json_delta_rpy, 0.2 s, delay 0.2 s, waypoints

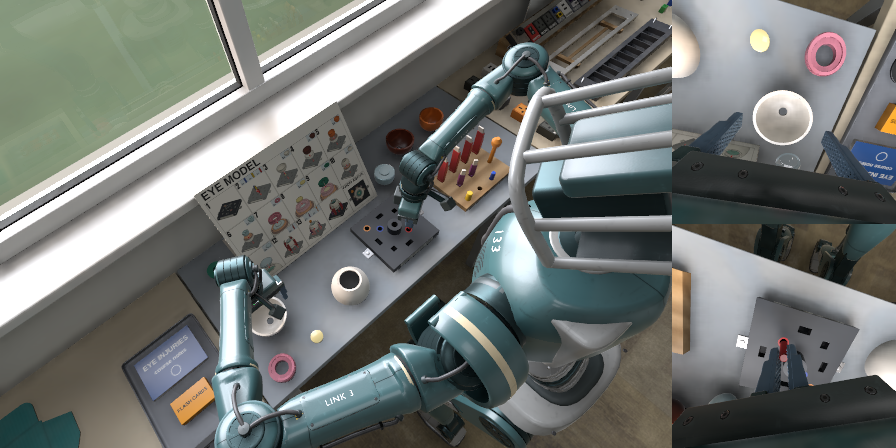R 366 -21 70, -1 1 -100, -51 86 1, 11. L 412 410 90, 0 0 -100, -2 100 0, 110. Base. Camera 15 417 970, 45 -27 -85, -63 -77 -9

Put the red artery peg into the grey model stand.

{"right": {"position": {"x": 2.8, "y": 0.3, "z": -6.0}, "grip": 0.00}, "left": {"position": {"x": -0.9, "y": -0.8, "z": 0.7}}, "base": {"forward": 0.5, "left": -0.2, "turn_left": 0.1}}
